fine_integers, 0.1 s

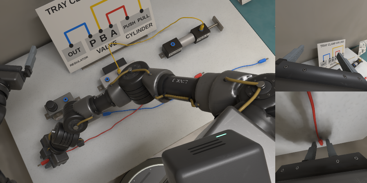R 486 176 20, 18 58 -80, -95 30 0, 31. L 667 -15 397, 59 -76 -27, -79 -61 -1, 110. Camera 154 34 1119, 22 -25 -94, -75 -66 0
48624,17582,1980,-15215,20725,5135,3141,66737,-1546,39658,19347,-9565,14685,11000

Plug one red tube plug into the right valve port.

48711,17653,1662,-15191,20724,5105,3141,66724,-1581,39661,19343,-9570,14687,11000
